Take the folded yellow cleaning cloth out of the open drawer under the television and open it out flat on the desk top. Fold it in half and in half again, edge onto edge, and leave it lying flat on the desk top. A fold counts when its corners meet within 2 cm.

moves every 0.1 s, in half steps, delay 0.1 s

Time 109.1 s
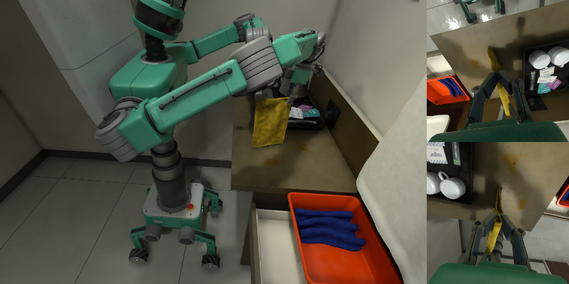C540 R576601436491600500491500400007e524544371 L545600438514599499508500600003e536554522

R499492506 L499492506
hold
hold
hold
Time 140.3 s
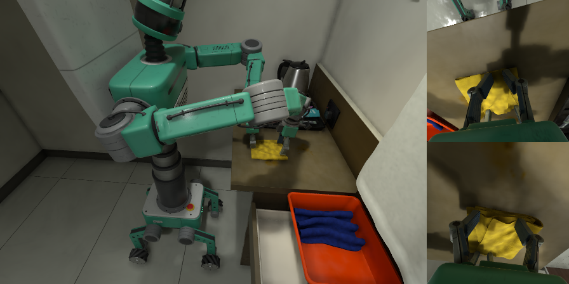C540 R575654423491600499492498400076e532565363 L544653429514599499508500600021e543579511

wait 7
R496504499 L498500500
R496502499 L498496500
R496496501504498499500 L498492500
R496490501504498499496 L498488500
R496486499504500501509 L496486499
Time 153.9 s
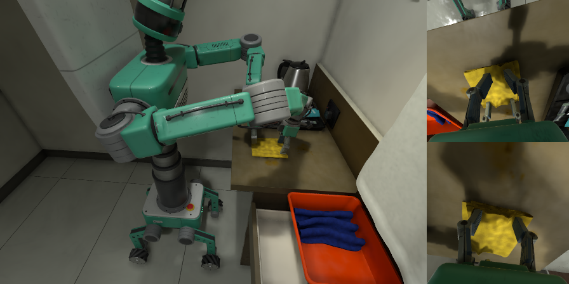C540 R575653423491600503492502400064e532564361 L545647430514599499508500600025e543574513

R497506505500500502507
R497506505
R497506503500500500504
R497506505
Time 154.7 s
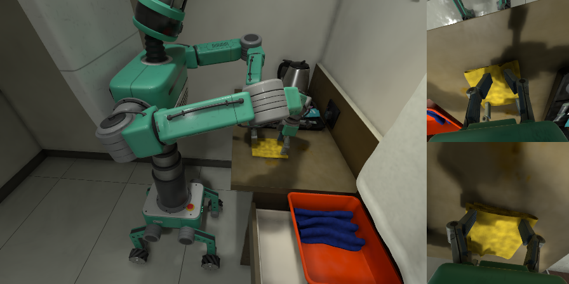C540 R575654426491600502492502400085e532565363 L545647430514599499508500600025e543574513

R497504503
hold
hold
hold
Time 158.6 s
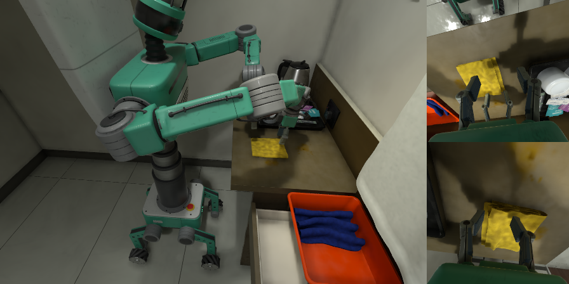C540 R576649433491600500491500400052e531565370 L545633443513599499508500600070e538566527

R496512499
R499506498
R498502500
hold
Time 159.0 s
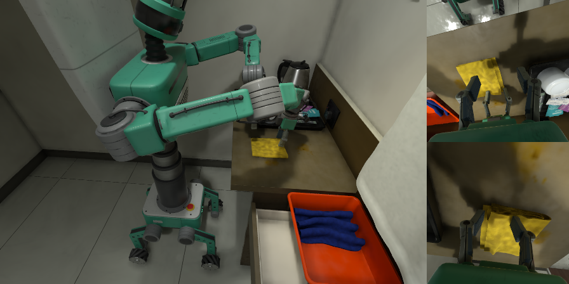C540 R576652433491600500491499400052e531567371 L545634443513599499508500600070e538566527

R498498501
R500498502
R499498506
R499496506
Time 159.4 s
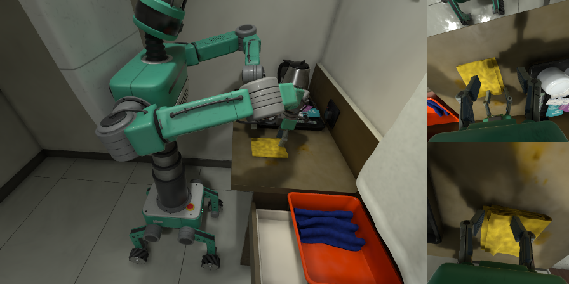C540 R576652433491600500491499400052e531567371 L545633443513599499508500600070e538566527

R499496506
R501498504
R499498504
hold
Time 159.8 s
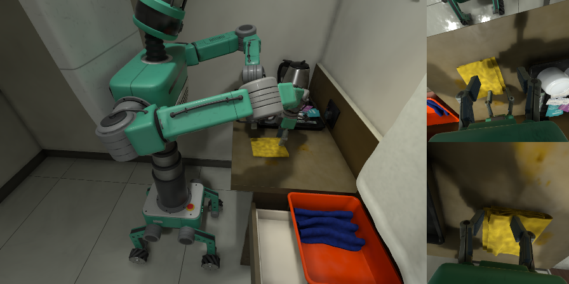C540 R576652435491600500491500400052e531568373 L545633443513599499508500600070e538566527

hold
hold
R499494498
R499490498500498498500
R497484497
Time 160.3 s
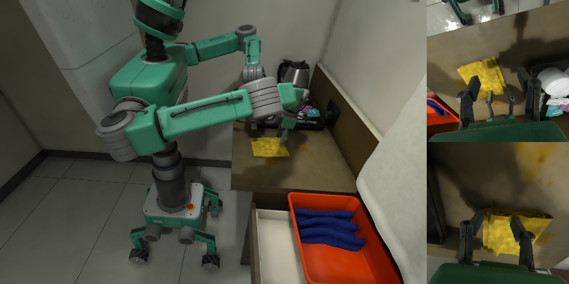C540 R576652435491600500491499400052e531568373 L545634443513599499508500600070e538566527

R497482495502500499496
R498484491500500500500
R497490487500500500487
R496494481498500500500
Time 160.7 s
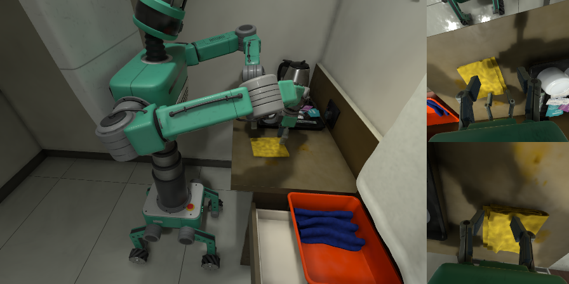C540 R577649435492600501492500400052e530566372 L545633443513599499508500600070e538566527

R496494474498500500486
R495496476498500500500
R495498485498500501500
R498504491
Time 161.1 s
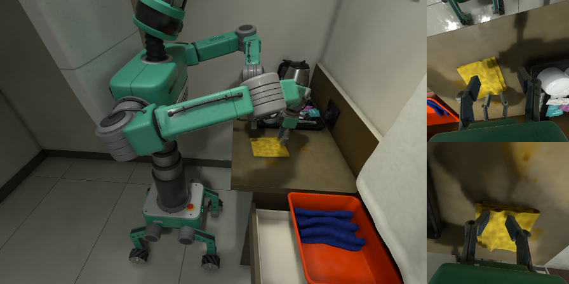C540 R576649431492600499492499400033e531563369 L545633443513599499508500600070e538566527

R499510498498500500500
R498514500496500499500
R498512500
R496508499
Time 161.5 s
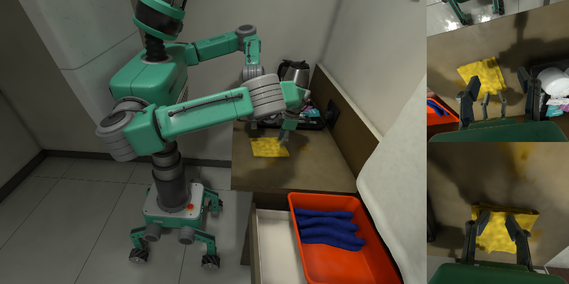C540 R576651430491600497492497400033e531565370 L545634443513599499508500600070e538566527

hold
R497500497498500500500
R498500500498500500490
R498500500498500501490
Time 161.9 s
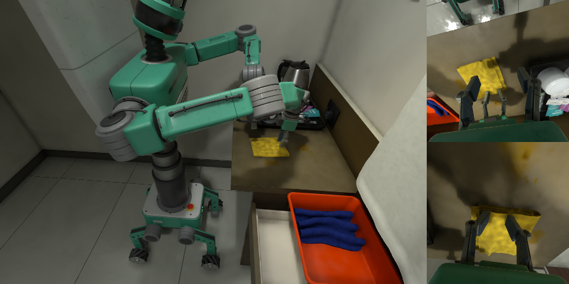C540 R576652430492600497492496400033e531565370 L545633443513599499508500600070e538566527

R498500500
R498500501498500500496
R498500501498500500494
R498500501
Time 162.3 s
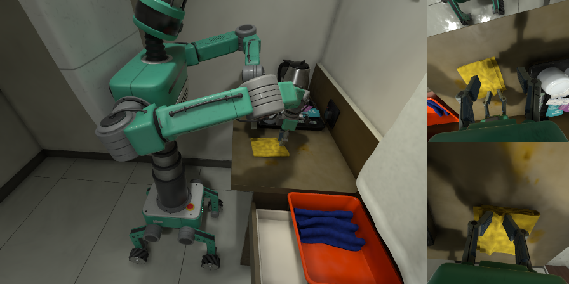C540 R576652431491600496492495400023e531566372 L545634443513599499508500600070e538566527

R497500503498500500490
R497500505
R497500503498500500497
R497500503498500501500
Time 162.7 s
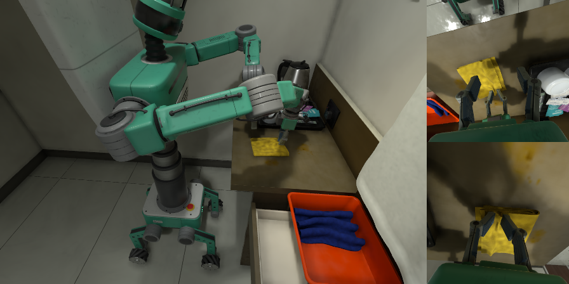C540 R576652432491599494492494401014e530566373 L545634443513599499508500600070e538566527

hold
hold
R498498500
hold
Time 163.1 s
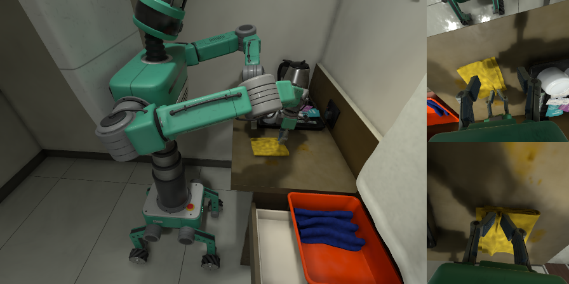C540 R576652432491599493492492401012e530567375 L545633443513599499508500600070e538566527

hold
R496500499502500499500
R496500499506500499500
R497500497511500498500
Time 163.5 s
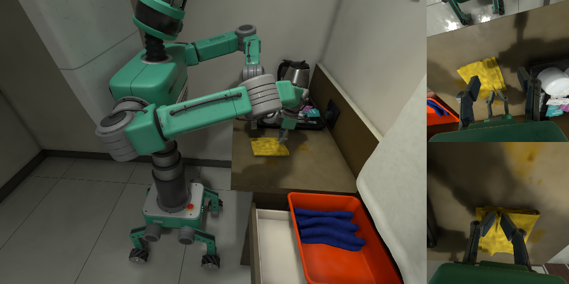C540 R576652432491599494492493401012e530567375 L545633443513599499508500600070e538566527

R497500497515500499500
R497498497515500499500
R499498498515500499500
hold
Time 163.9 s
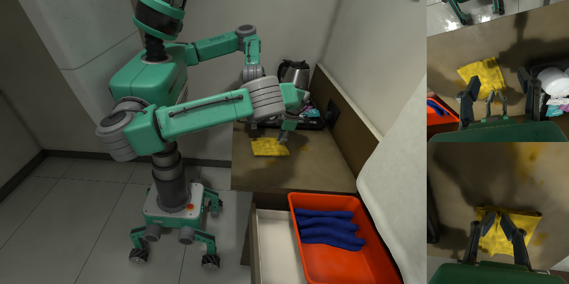C540 R576652432492600502492502400013e531566369 L545633443513599499508500600070e538566527

R498498500504500499508
hold
R497498503500500500515
hold
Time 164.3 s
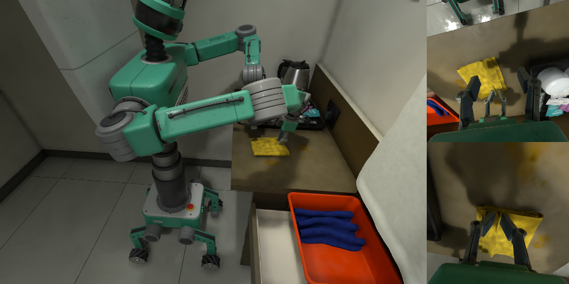C540 R576652432492600506492506400015e531565367 L545633443513599499508500600070e538566527

R497500503
R497500503
R497498505
R497498505
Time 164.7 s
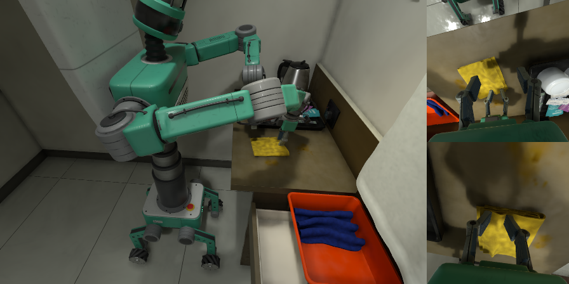C540 R576652433492600506492505400027e531566368 L545633443513599499508500600070e538566527

hold
hold
hold
R498498500498500500500
R498498500496500501500
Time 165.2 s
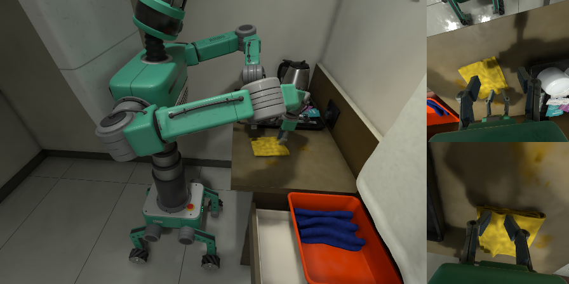C540 R576652434492600506492505400027e531566369 L545633443513599499508500600070e538566527

R498498500494500501500
R498498501491502502500
R498498501491502502500
R498500501492500500494
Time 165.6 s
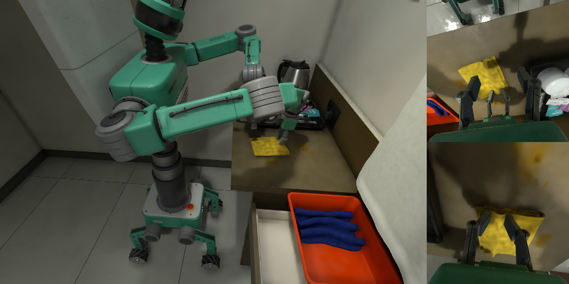C540 R577652434492600501492501400028e531567372 L545633443513599499508500600070e538566527

hold
R498498501498500500490
hold
R498500501498500501500
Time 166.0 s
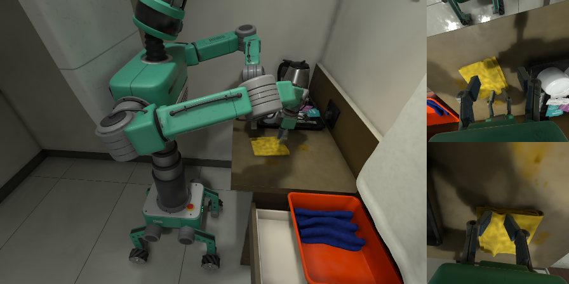C540 R577652434491600498492497400026e530567374 L545633443513599499508500600070e538566527

R498500501498500501497
R498498501
R498498500
hold
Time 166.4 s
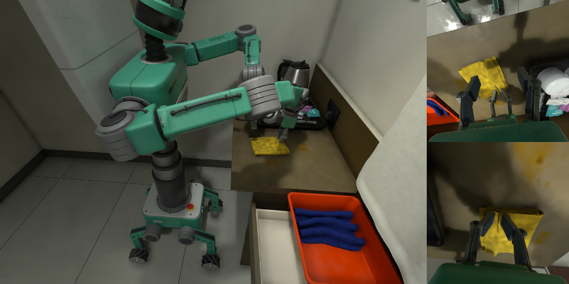C540 R577652435491599497492496400015e530568376 L545633443513599499508500600070e538566527

R496500499
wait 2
R499498498502500499500
R497498497506500499500
R497498497513500499500
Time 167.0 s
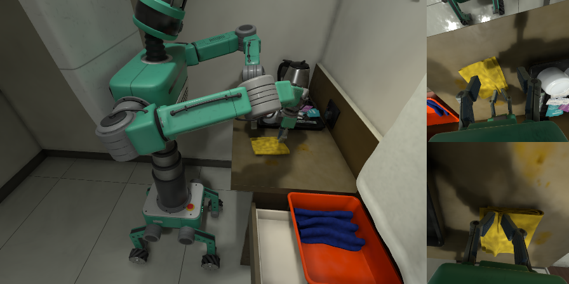C540 R577652435491600498492497400015e530568376 L545633443513599499508500600070e538566527

R497498495519500498500e510506457
R497498495521500497500
R497498497517500498500
hold
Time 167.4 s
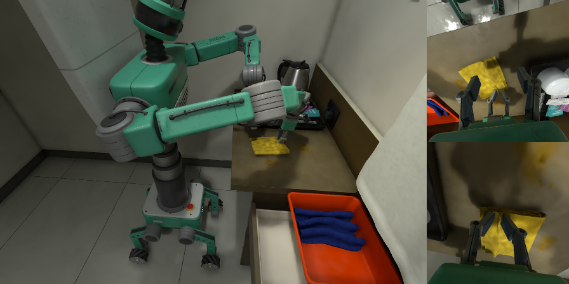C540 R577652435492599510492509401015e531567368 L545634443513599499508500600070e538566527

R498498500502500500508
R498498500
R498498500500500500515
R498498501498500500500
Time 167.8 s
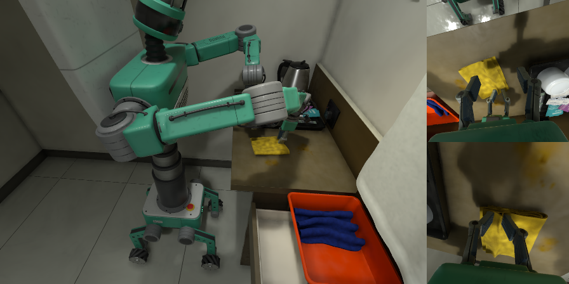C540 R577652435492599512492511401027e532567366 L545633443513599499508500600070e538566527

R500498502
R499498504498500500500
R497498503498500500500
R497498503
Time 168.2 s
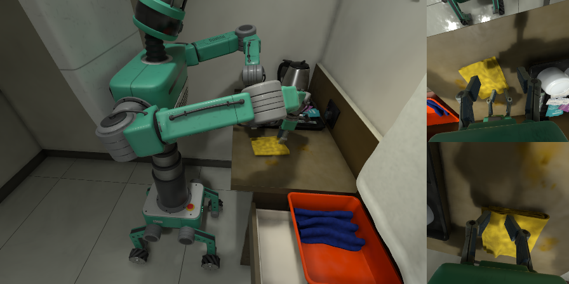C540 R577652436492599510492510401030e532567367 L545633443513599499508500600070e538566527

hold
R498498501
R498498500
hold
